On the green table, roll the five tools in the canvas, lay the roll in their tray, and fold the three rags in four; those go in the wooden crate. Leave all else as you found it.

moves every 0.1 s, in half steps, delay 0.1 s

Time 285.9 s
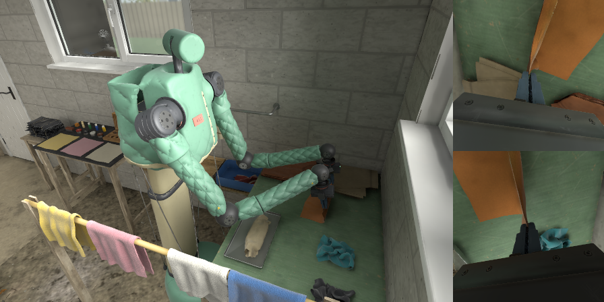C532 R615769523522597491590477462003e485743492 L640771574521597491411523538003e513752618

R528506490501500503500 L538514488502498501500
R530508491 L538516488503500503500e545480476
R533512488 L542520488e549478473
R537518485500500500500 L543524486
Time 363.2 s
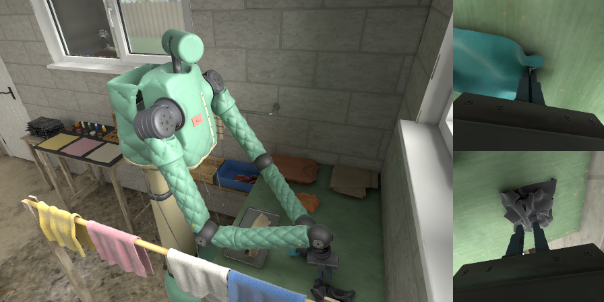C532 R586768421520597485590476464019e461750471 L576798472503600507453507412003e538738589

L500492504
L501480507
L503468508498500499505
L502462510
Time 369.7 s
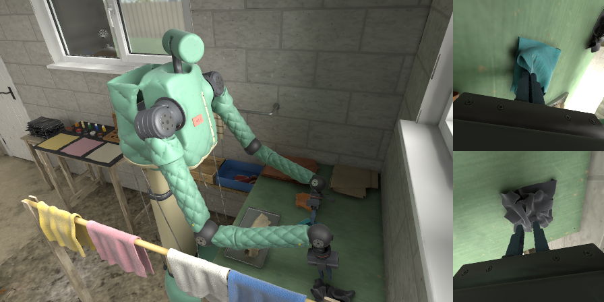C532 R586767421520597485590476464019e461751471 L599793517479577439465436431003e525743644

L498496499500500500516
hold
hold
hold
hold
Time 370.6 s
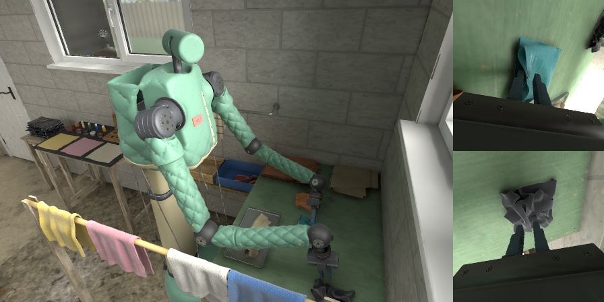C532 R586768421520597485590476464019e461751471 L600792519479577440465437431019e526742645

L507476525505500498500
L503472512511500494500
L500470504519500491500
L499466502524500489500
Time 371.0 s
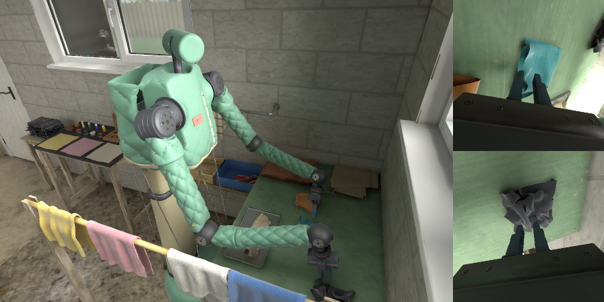C532 R586767421519597484590476464019e461751471 L602786524482583447463445426019e529739649

L499464502524500489500
L501462503523498488500
L499464502524498489500
L495466496527500488500
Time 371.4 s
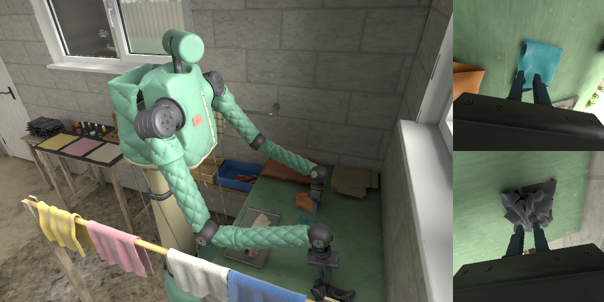C532 R586768421519597485590476464019e461751471 L602780524489591460460459418019e533737649

L492470488529500484500
L489472476530500480500
L482472466532500481500
L480472456531498483500
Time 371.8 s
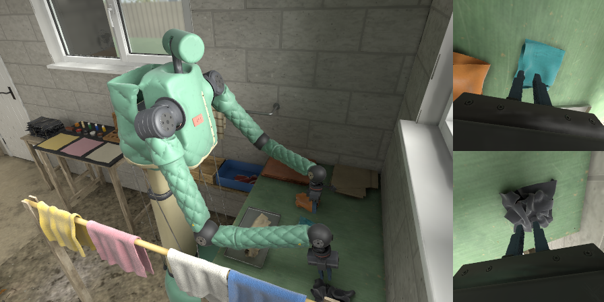C532 R586767421519597484590476464019e461751471 L600774520502598482456485411019e542733642

L480476456529498484500
L485482470518500488500
L492490488509500495500
hold
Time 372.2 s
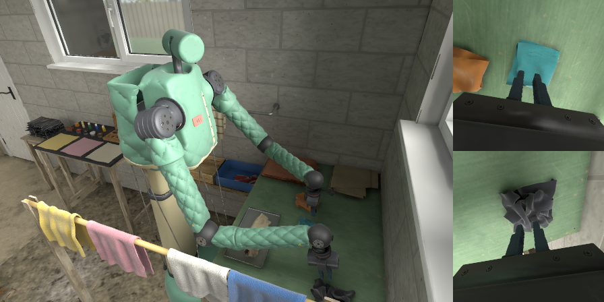C532 R586768421520597485590476464019e461751471 L598771514510599496457501410019e545733633

hold
L499498502
hold
L500500500
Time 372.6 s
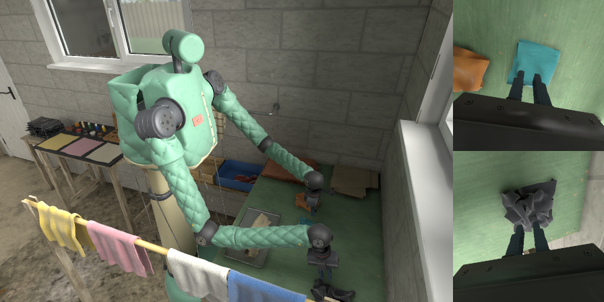C532 R586767421520597485590476464019e461751471 L597771514510599497457501410019e546733632

hold
hold
L497498501
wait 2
L484520476502498501522
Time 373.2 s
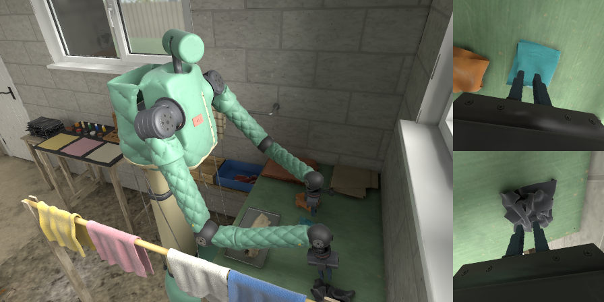C532 R586767421520597485590476464019e461751471 L598771514510599496457501410019e546733632

L469542452505496504500e496512444
L461552440507496505500
L466546446507496503500
L472542460507496503500
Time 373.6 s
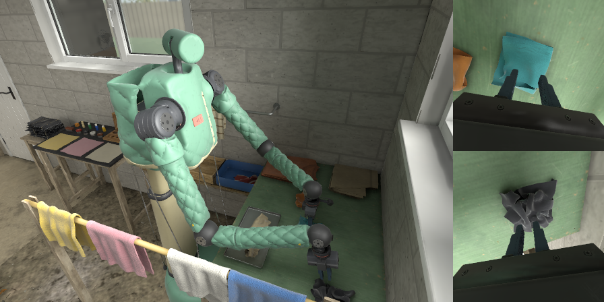C532 R586768421519597485590476464019e461751471 L592780505507600500459503409041e544735624

L479538473506494502500
L488534486504496502500
L492530492501498503500
L495528496
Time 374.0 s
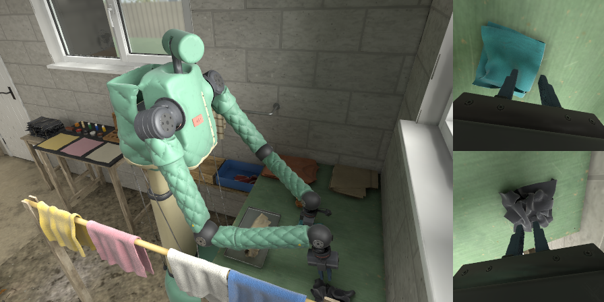C532 R586768421520597485590476464019e461751471 L589789499505600504462506408041e541738616

L497526497502500501500
L497524497502500501500
L497522497502498501500
L496520498
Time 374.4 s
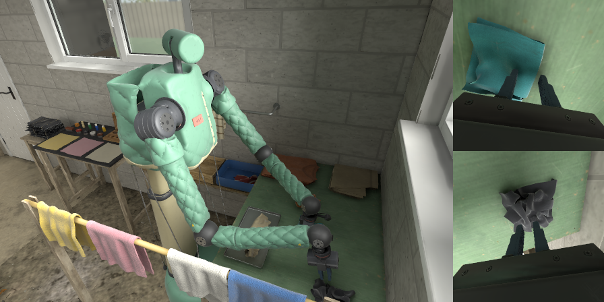C532 R586768421520597485590476464019e461751471 L588794499504600505462506408041e540738614

L496518498502498501500
L498514499
L498510499
L499504502
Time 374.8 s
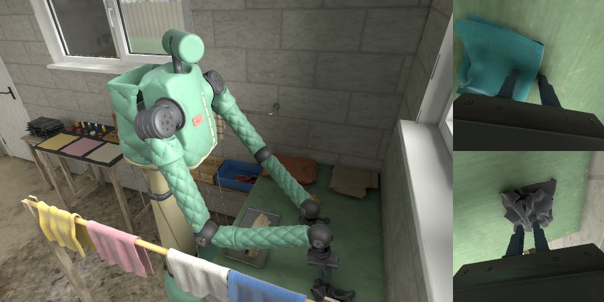C532 R586767421520597485590476464019e461751471 L588798498503600506463507407040e539739612

L499504502502500501500
hold
L499504502500500500500
L499504502500500500497
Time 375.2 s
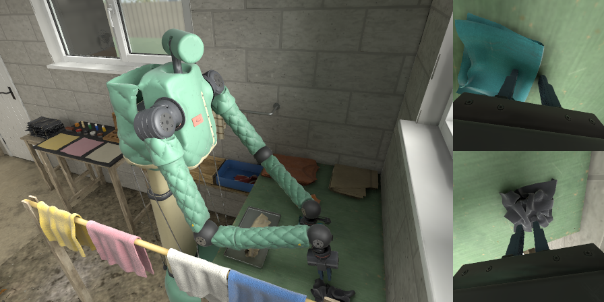C532 R586768421520597485590476464019e461750471 L588798498503600507463507407040e539739612

hold
L498504504501500498497
L498504504501500498497
L500504504500500500500
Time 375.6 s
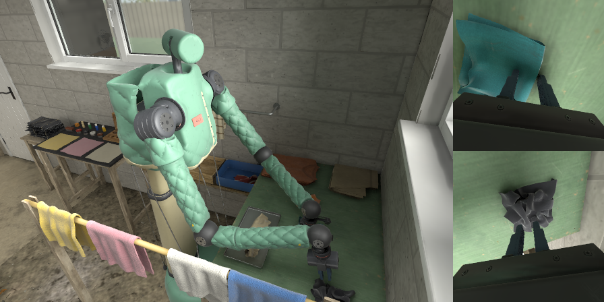C532 R586768421520597485590476464019e461750471 L588798498503600507463507408035e539739612

L500504504500500500497
hold
L499504502500500500497
hold
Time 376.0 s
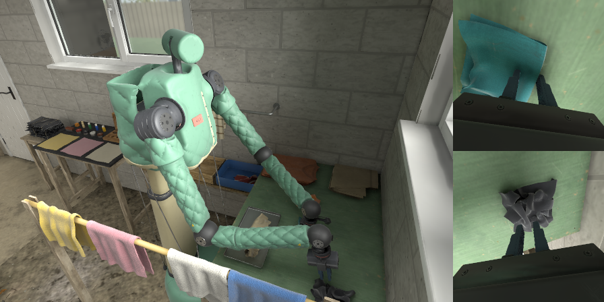C532 R586768421520597485590476464019e461750471 L588798498503600507463508408029e540739612

L497504501500500500497
hold
L497504501498500499497
hold
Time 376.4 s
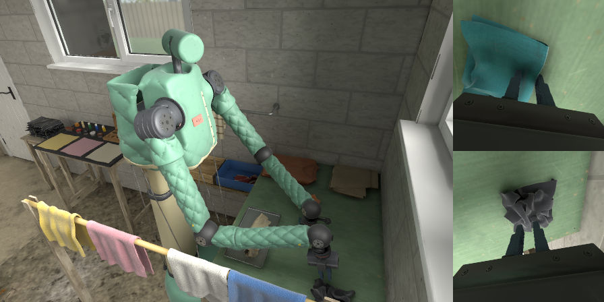C532 R586768421520597485590476464019e461750471 L588798498503600508463508408024e540739611

L497504501498500499497
hold
L497504501499500502497
hold
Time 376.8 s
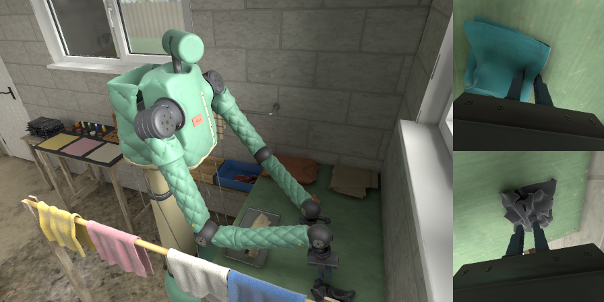C532 R586767421520597485590476464019e461750471 L588798498504600507463508408020e540739612

L497504501500500500497
L497504501498500499500
L498504504498500499497
L498504504
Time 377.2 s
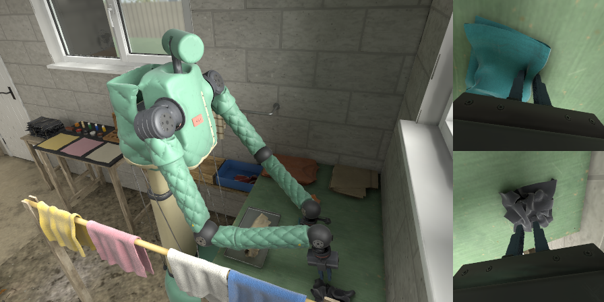C532 R586768421520597485590476464019e461750471 L588798498503600507463508408016e540739611

L498506504499500502497
hold
L498504504500500500497
hold
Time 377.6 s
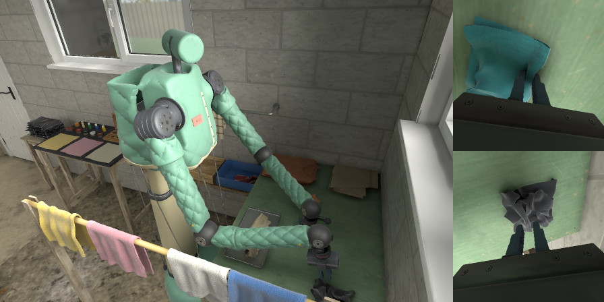C532 R586768421520597485590476464019e461750471 L588798498503600507463508408014e540739611

L498506504500500500497
hold
L498506504500500500497
L498506504500500500497
L498506504500498500497
L498506504498498499497
L498506504498500499497
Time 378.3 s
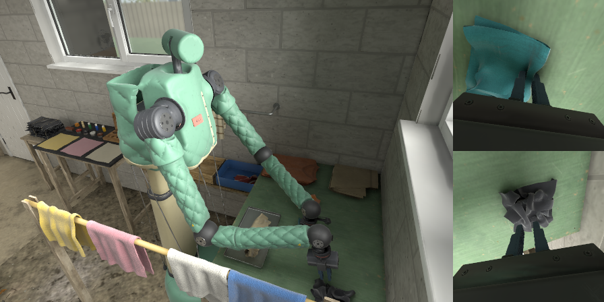C532 R586768421520597485590476464019e461750471 L588798498503600507463508407014e540739611

L498506504500500500497
L498506504499500502497
L498506504499500502497
hold
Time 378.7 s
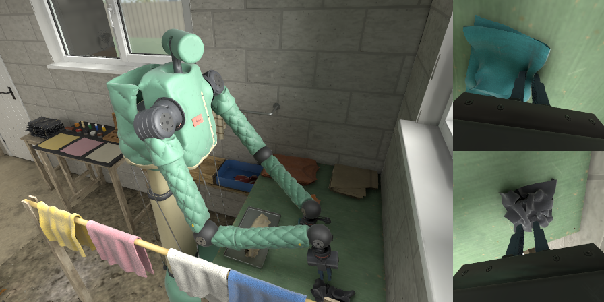C532 R586768421520597485590476464019e461750471 L588798498503600507463507407014e539739611

L498506504500500500495
L498504504
L500504504500500500492
hold
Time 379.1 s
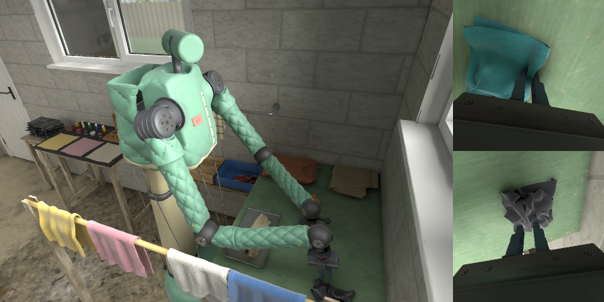C532 R586768421520597485590476464019e461750471 L588798498503600507463507407011e539739611

L500504504500500500496
hold
L498504504
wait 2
L499488506501500498500
L499472506502500496500
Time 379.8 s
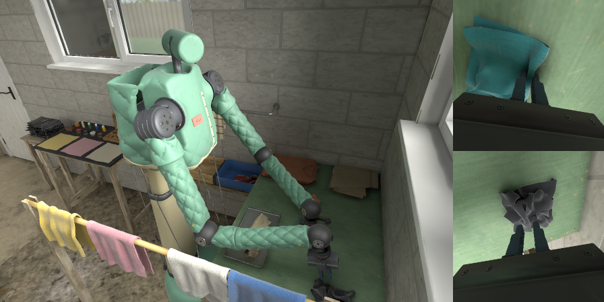C532 R586768421520597485590476464019e461750471 L588798498503600507463508407011e539739611

L501460507502500496500e516488503
L501456507502500496500
L502458510502500496500
L501460509502500496500
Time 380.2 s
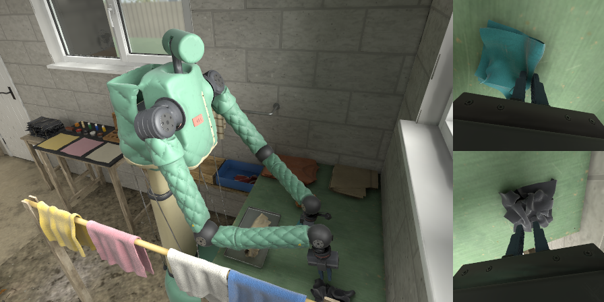C532 R586768421520597485590476464019e461751471 L589789499506599508463510408011e542737614

L502460512501500494500
L503460512501502494500
L505462518501502494500
L507462520
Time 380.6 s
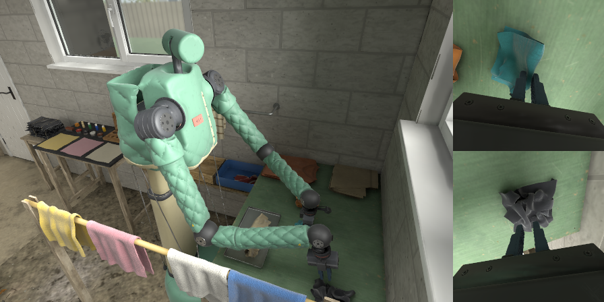C532 R586768421520597485590476464019e461751471 L590782501510599509463512408011e543736616

L506462522500502496500
L508462523502502494500
L508462523502502494500
L508460523501502494500
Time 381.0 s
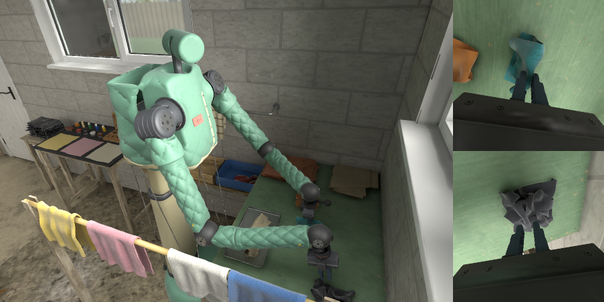C532 R586767421520597485590476464019e461750471 L591775506513599509462514409011e545735620

L505458524499502491500
L504458526501500492500e518484519
L502456525502500490500
L501458522500502489500
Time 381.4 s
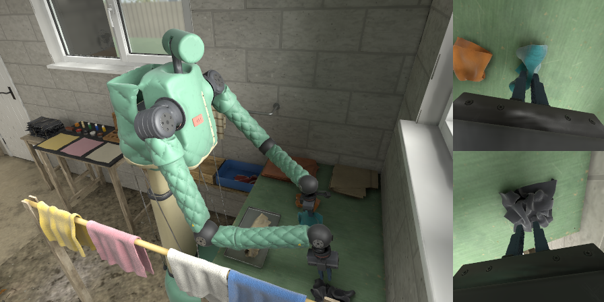C532 R586767421520597485590476464019e461750471 L593767511519598509462516409011e548732625

L499474517
hold
hold
hold
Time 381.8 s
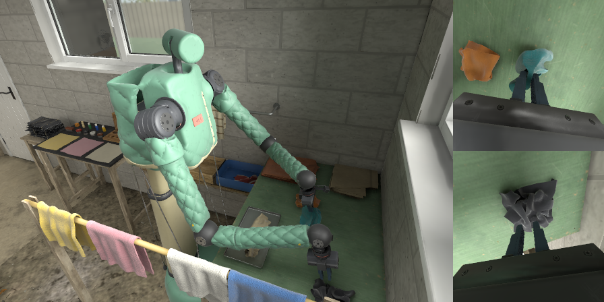C532 R586767421520597485590476464019e461750471 L593763513523597509462517409011e549731629

hold
hold
R497496501 L497496503
L496496509
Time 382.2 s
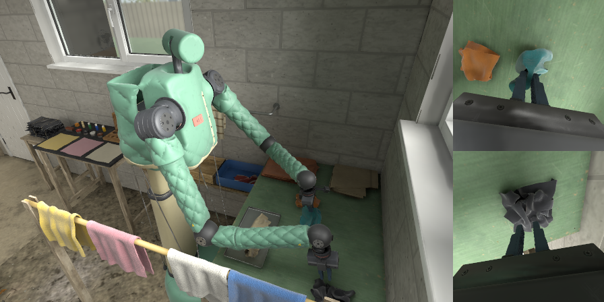C532 R586767421520597485590476464019e461750471 L593763513523597509462517409011e549731629

L497496518e487510505
L495494531498502499500e474518515
L495494541497502497500e466522524
L496492555e460522533
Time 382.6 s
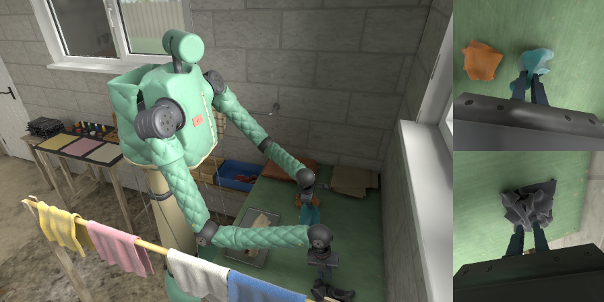C532 R586767421520597485590476464019e461751471 L593762518523597508461517409011e546733631

L497490564500502496500e453524539
L496488575500502496500e446524544
L496488581501500494500e443522547
L496486585501500494500e442520549
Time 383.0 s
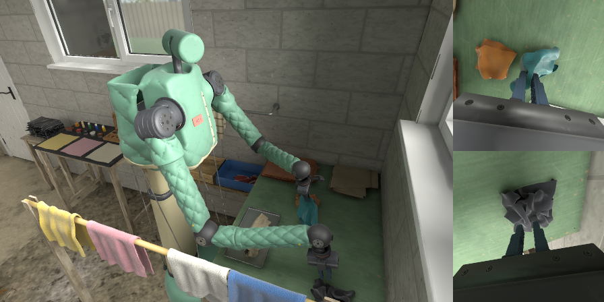C532 R586767421520597485590476464019e461751471 L592760531526596506460517410011e536738641

L494484589503500493500e442518549
L496484585503500493500e446514544
L496484581505500493500e450510540
L494484574505500493500e456508536
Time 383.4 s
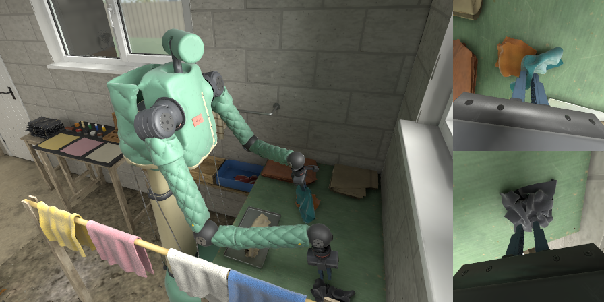C532 R586767421520597485590476464019e461750471 L592757552531595508461520410011e520742655

L494484560505498493500e467504527
L494488550504498495500e473502521
L495490531503500497500e484502511
L496494514
